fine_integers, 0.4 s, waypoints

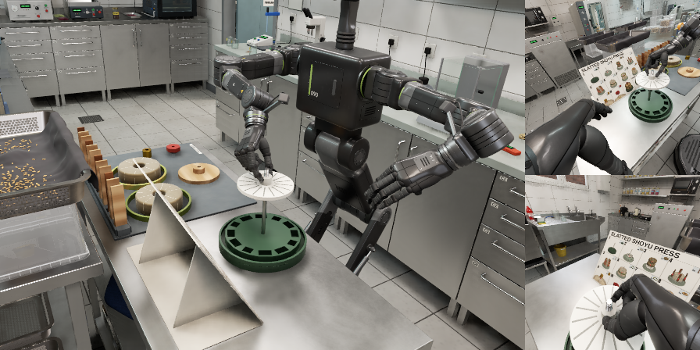R 513 233 224, -11 52 -85, 96 26 4, 12, tips 15 29 124, 15 67 125, 6 45 63, -10 43 56, -22 42 51. L 419 562 293, -18 -39 -91, -91 42 0, 96, tips 15 12 123, 21 -106 124, 4 -106 125, -13 -107 122, -28 -104 102. Base. Camera 1183 1021 741, -57 -69 -45, -78 62 5
51282,23283,22383,-16154,-21330,-5087,1185,1492,2903,12405,1506,6717,12513,625,4459,6253,-1008,4294,5553,-2195,4181,5091,41924,56215,29315,14826,-23227,3329,9600,1505,1203,12307,2109,-10567,12423,399,-10620,12530,-1254,-10690,12154,-2814,-10437,10222,0,0,0

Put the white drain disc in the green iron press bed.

51241,23276,12583,-16152,-21330,-5115,0,1853,4933,11774,1826,4643,11828,627,4463,6247,-1021,4323,5532,-2158,4179,5091,41938,56215,29404,14826,-23234,3335,9600,1504,1197,12309,2111,-10565,12424,399,-10619,12530,-1256,-10691,12154,-2816,-10436,10223,-16,13,1
